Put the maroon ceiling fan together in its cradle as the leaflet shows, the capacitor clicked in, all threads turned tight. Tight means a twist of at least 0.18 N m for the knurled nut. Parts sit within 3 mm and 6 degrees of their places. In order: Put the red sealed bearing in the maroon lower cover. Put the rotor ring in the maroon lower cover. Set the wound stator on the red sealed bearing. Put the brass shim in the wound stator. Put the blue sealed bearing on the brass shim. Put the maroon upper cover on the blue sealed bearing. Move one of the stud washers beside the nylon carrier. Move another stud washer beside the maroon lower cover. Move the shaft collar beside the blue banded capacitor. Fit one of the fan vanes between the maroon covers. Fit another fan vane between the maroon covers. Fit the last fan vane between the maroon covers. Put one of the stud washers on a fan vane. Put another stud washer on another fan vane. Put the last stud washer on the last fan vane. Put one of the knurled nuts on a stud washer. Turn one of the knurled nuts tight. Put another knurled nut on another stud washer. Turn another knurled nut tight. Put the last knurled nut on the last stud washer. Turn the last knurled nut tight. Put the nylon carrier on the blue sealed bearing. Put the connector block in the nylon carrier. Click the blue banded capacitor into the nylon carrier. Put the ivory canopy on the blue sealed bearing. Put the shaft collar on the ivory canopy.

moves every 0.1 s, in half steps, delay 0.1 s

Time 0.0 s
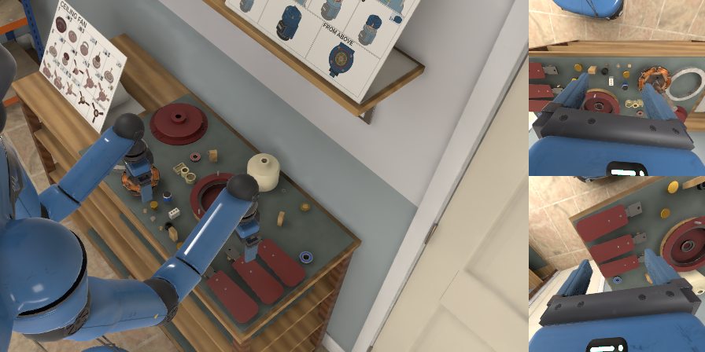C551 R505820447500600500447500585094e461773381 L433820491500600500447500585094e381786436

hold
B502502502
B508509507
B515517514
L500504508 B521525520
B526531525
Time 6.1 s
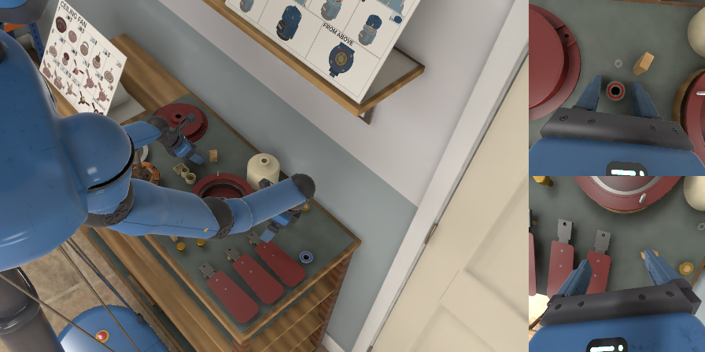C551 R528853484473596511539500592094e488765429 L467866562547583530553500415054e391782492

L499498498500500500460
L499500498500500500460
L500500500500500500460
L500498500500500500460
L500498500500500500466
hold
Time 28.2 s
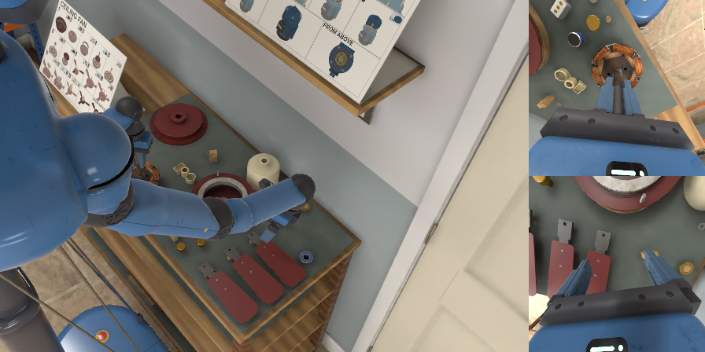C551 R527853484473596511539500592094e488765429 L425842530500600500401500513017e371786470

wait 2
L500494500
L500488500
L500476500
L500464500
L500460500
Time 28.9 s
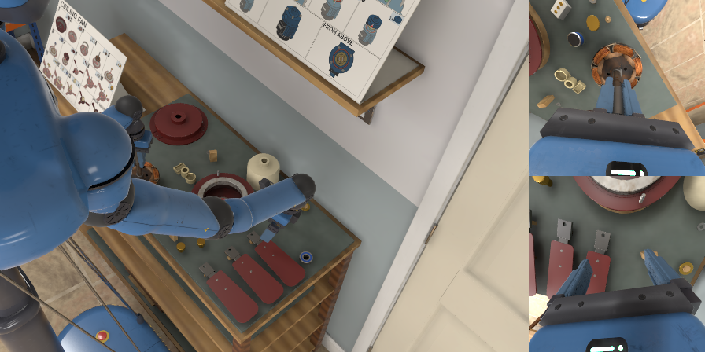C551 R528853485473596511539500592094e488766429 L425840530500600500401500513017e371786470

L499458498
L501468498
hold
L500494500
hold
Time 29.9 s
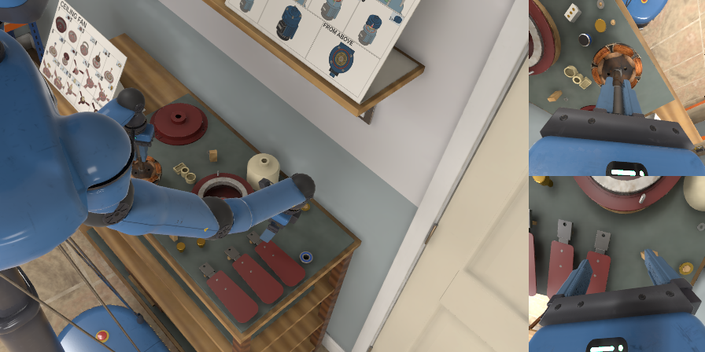C551 R527853484473596511539500592094e488765429 L430834529500600500401500513017e374786474

L591478477
L593478476
L595478475
L593478476
L593478476
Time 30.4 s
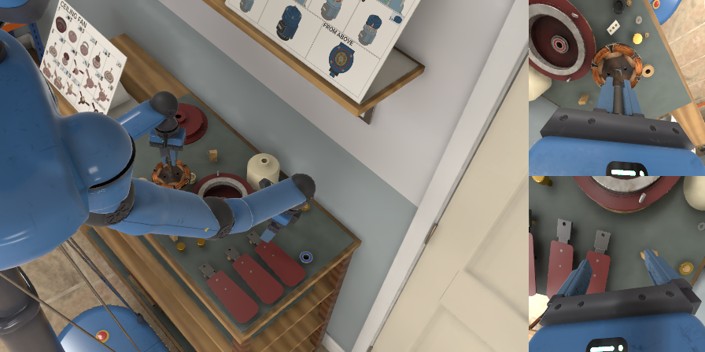C551 R528853485473596511539500592094e488766429 L455830522500600500401500513017e390784482

L593480476
L595484475
L593490476
L585496478
L572500482
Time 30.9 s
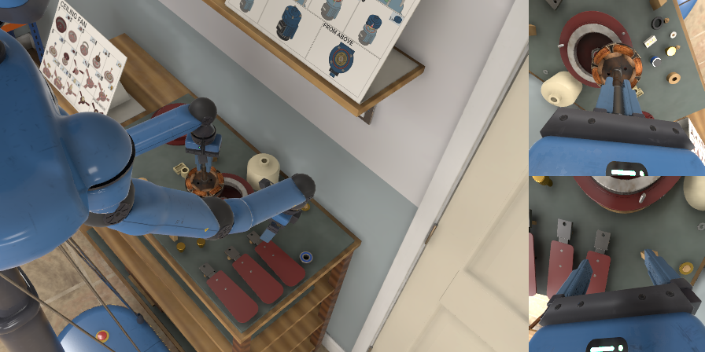C551 R528853484473596511539500592094e488766429 L481828516500600500401500513017e409777486

L546508487
L521512494
L504506499
hold
hold
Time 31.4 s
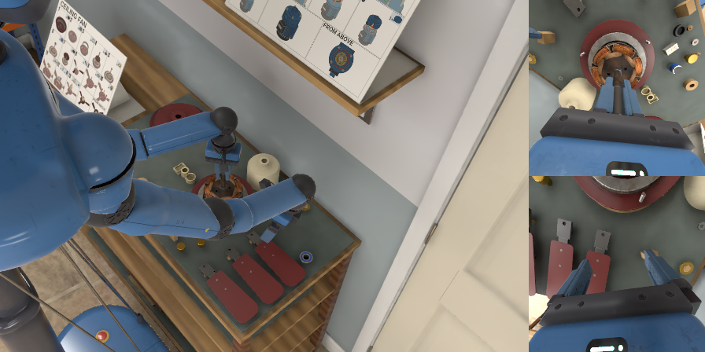C551 R528853484473596511539500592094e488765429 L490832514500600500401500513017e415774487

L498492499
hold
L499494498
L498496499
L498500499
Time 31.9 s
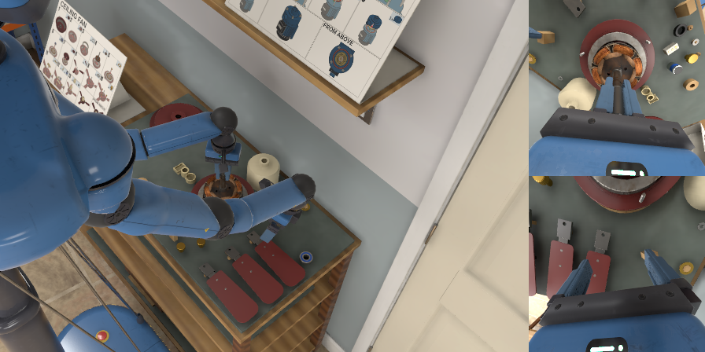C551 R528853484473596511539500592094e488765429 L490833514500600500401500513017e415774486

L498506499
L498510499
L499510498
L499506498
L499500498
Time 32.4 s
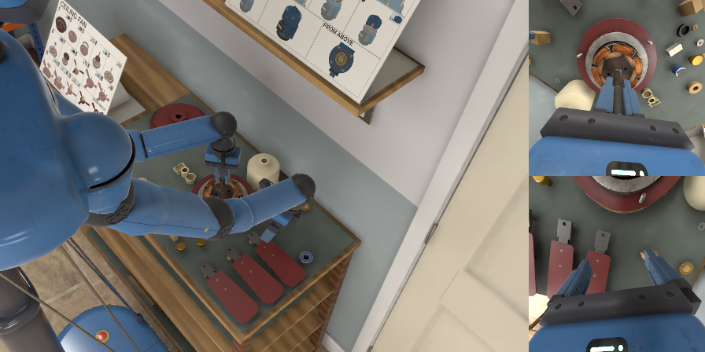C551 R528853484473596511539500592094e488765429 L490837513500600500401500513017e415774486

hold
hold
L498492499
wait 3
L499494498
L499496498
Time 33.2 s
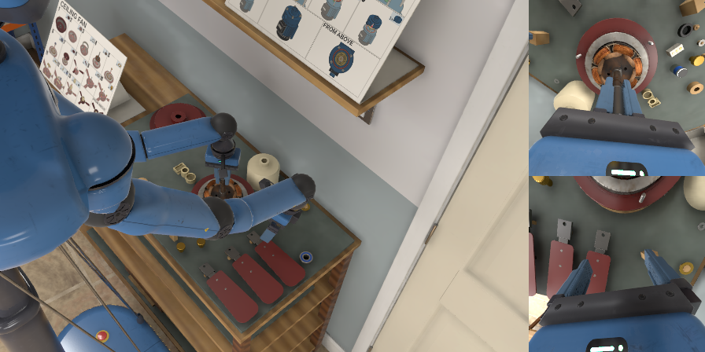C551 R528853484473596511539500592094e488765429 L490838513500600500401500513017e415774486

L499498498
L500498500
L498500499
L498502499
L498506499
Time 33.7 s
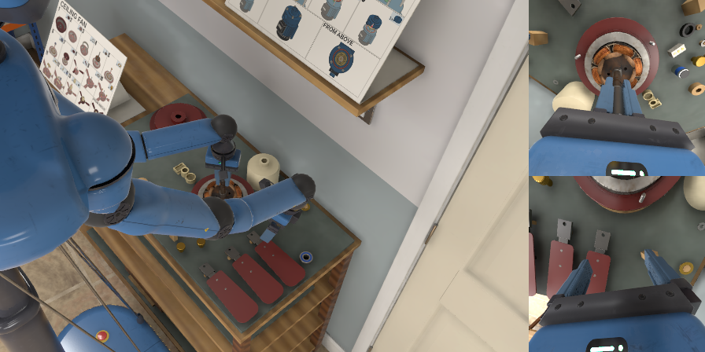C551 R528853484473596511539500592094e488765429 L490840513500600500401500513017e415774487

L499502498
L499498498
hold
hold
L500500500500500500540
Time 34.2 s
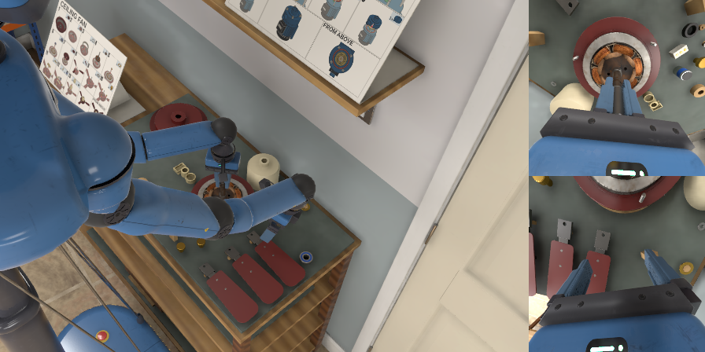C551 R528853484473596511539500592094e488765429 L490842513500600500401500513017e415774487

L500500500500500500540
L498500501500500500540
L498500501500500500540
L499500498500500500540
hold
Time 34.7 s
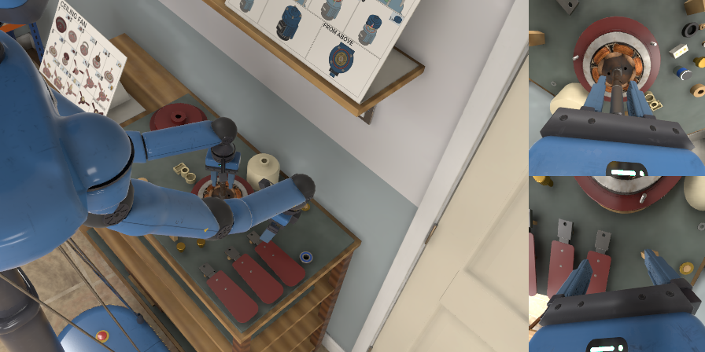C551 R528853484473596511539500592094e488765429 L490842513500600500401500513054e415774487

hold
hold
hold
hold
hold
R507488510503510503500 L497482505
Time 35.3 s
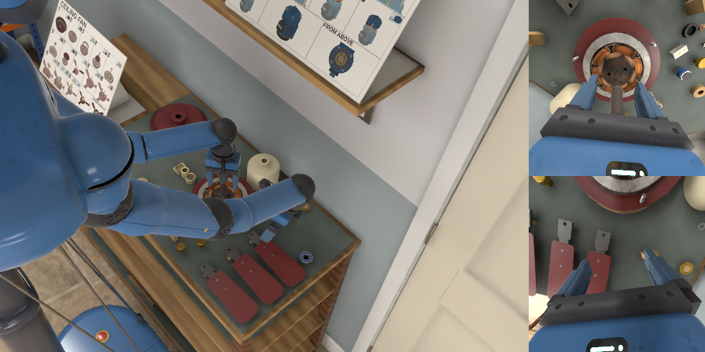C551 R528853484473596511539500592094e488765429 L490842513500600500401500513065e415774487

R517472524504524505460 L494462508498498499500
R532452541507540509460 L491438511498496499500
R542436555508554512460 L488422516498494499500
R548428561510560512500 L484426523496492499500
R550428561513562511464 L478444533494490500500
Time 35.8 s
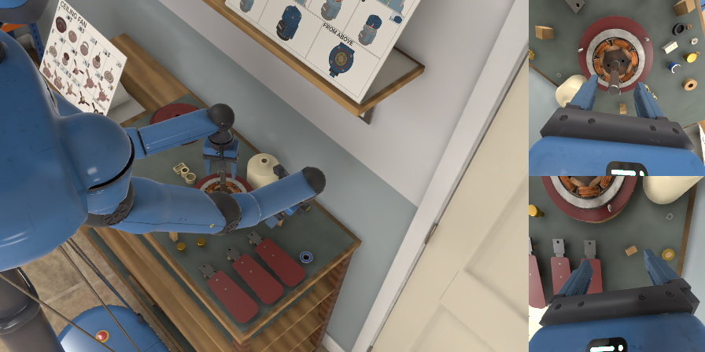C551 R535841495472593526569500573077e494760432 L488827516502600498401502510065e413775488

R552428560515562508500 L467462553491484496500
R553428562515560508500 L455474569488480495500
R551430563516560506500 L449482577488478495500
R550432559516558504500 L449482579490476493500
R540446545511546503500 L449482579490476493500
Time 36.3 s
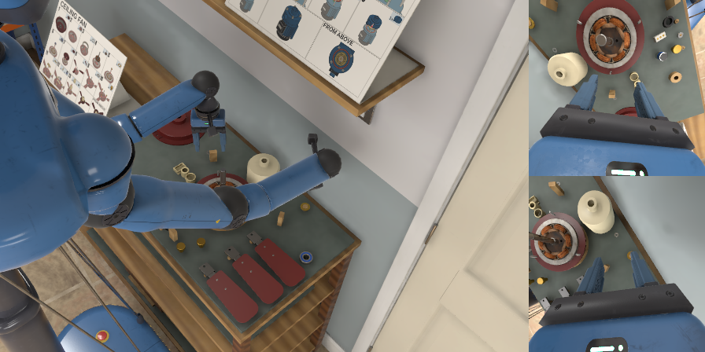C551 R550822511488586551597500523048e495758432 L477819533507599490401506492065e407775497

R528464527509530502500 L451482578490476493500
R514482513506516500500 L453482578489476491500
L455484575491476490500
R500500500499500498500 L464486558494482493500
L477490538495488497500
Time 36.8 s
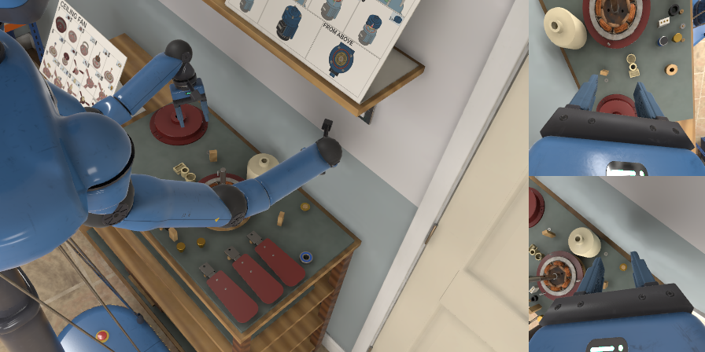C551 R555815517498582557600500503048e495758433 L464814555519597483406513469065e402774506

L488496518498494499500
hold
hold
hold
hold
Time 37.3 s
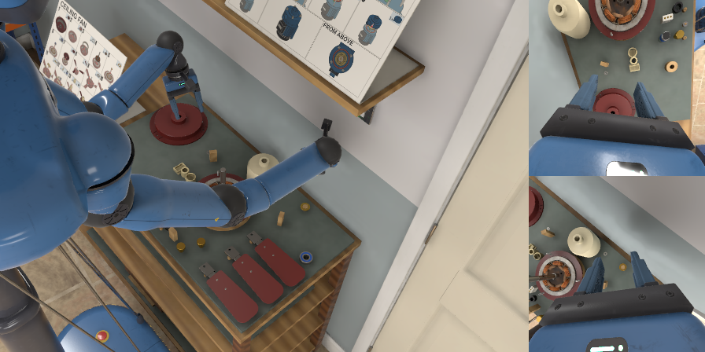C551 R555815517498583556600500503048e495758433 L462813558521596482407513465065e401773508

R498506501e500506500 L500504500e500506500
R498516501e500516500 L500516500e500518500
R500528500e500528500 L500528500e500530500
R502538499e502536499 L500538500e500538500
R502546499e502540499 L500546500e499542498
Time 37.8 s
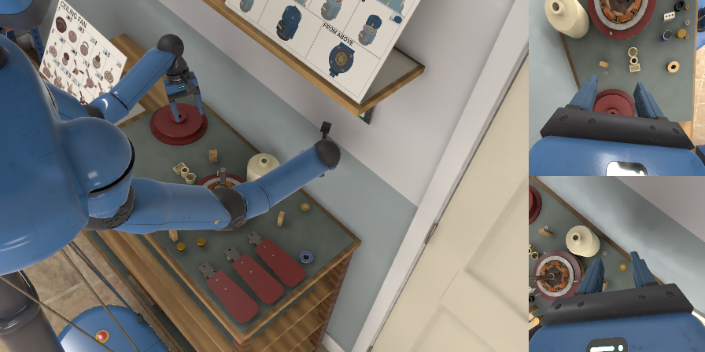C551 R555820517498583556600500503048e495764433 L462818558521596482407513465065e401779508

R500552500e502540501 L500552500e498542499
R498546499e500540500 L500546500e499542498
R498538501e500540500 L500540500e500540500
R500534500e500540500 L500534500e500540500
R500536500e500540500 L499536498e500542500
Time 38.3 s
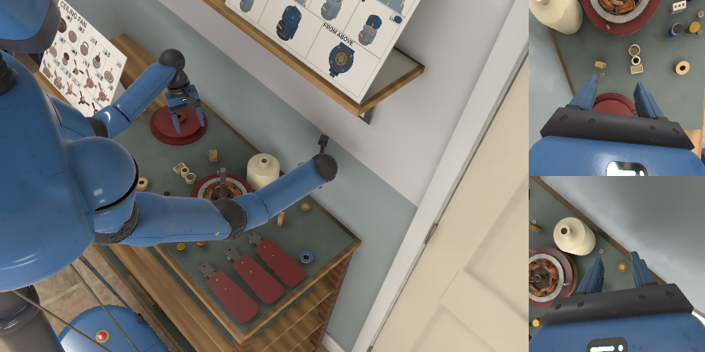C551 R555833517498583556600500503048e495775433 L463831558521596482407513465065e401791508

R499540498e500540500 L500540500e499542498
R499542498e500540500 L500542500e499540498
R500538500e500540500 L500538500e500540500
R500538500e500540500 L498538499e500542500
R500540500e500540500 L498538501e500542500
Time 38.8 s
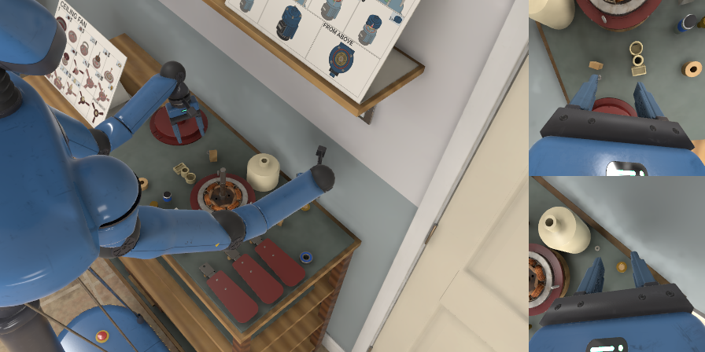C551 R555844517498583556600500503048e495786433 L463842558521596482407513465065e401802507

R500540500e500540500 L500540500e500542500
R500538500e500540500 L500540500e500542500
R500538500e500540500 L500538500e500540500
R499540498e500540500 L500538500e500540500
R498534499e500540500 L500534500e500540500
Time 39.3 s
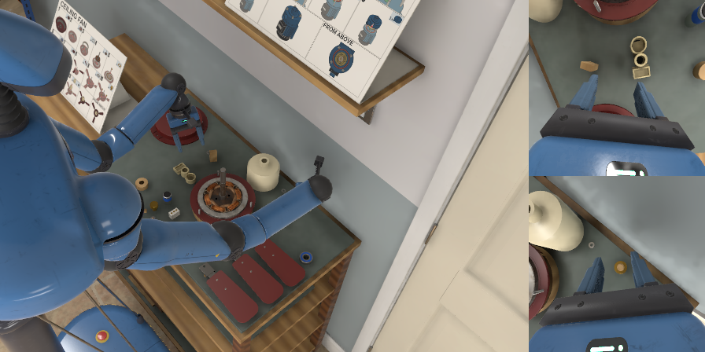C551 R555856517498583556600500503048e495797433 L462855558521596482407513465065e401813508

R498524501e499540498 L499526498e500538500
R500512500e500524500 L499512498e500524500
L500502500
hold
hold
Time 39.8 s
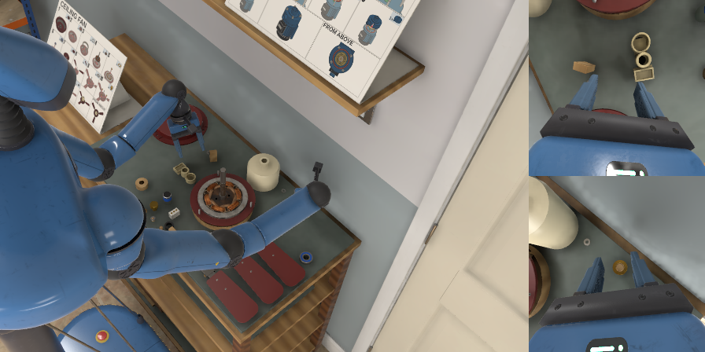C551 R555860517498583556600500503048e495803433 L463858558521596482407513465065e401818508

hold
hold
R502512499
R502524499
R502526499
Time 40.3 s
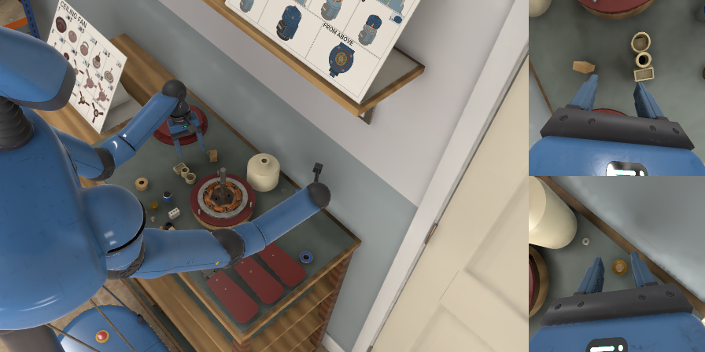C551 R555862517498583556600500503048e495802433 L462858558521596482407513465065e401818508

R500522500
R500514500
R500508500
hold
hold
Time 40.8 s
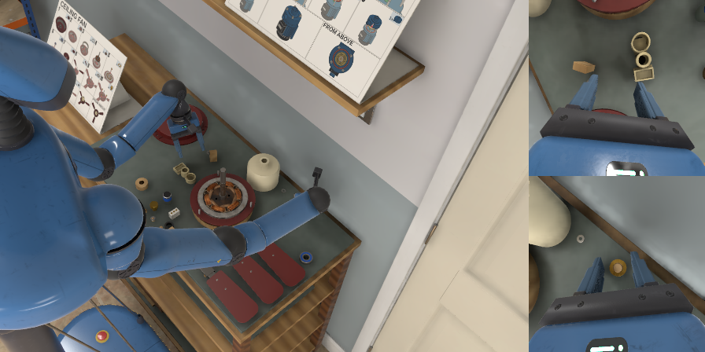C551 R556866517498583556600500503048e496801434 L462858558521596482407513465065e401818508

R500500500500500500492
hold
hold
R500500500500500500492
hold
R499498498500500500492
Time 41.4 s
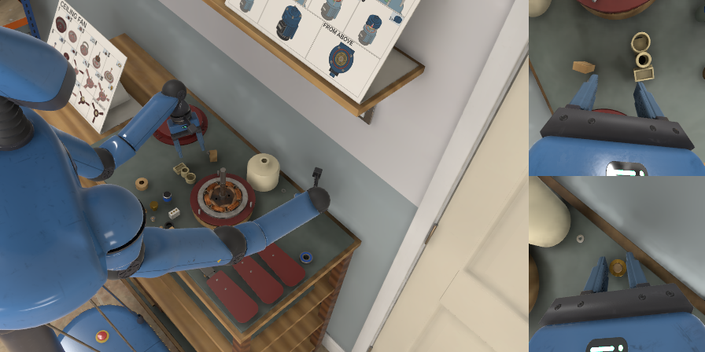C551 R556866517498583556600500503033e496801434 L462858558521596482407513465065e401818508

hold
R498500501500500500492
hold
R500500500500500500492
hold
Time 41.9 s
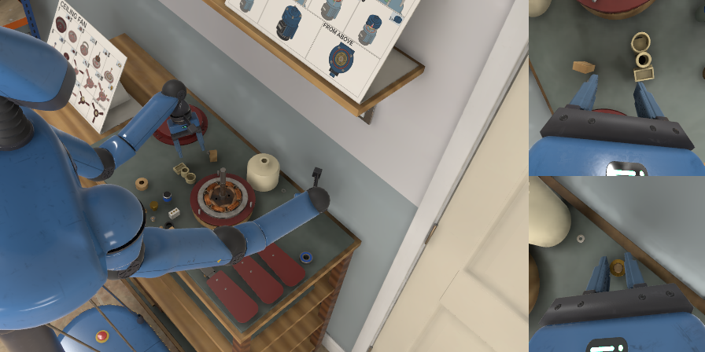C551 R556866517498583556600500503029e496801434 L462858558521596482407513465065e401818508

hold
hold
R491484498
R481466499
R456452500
R435440499
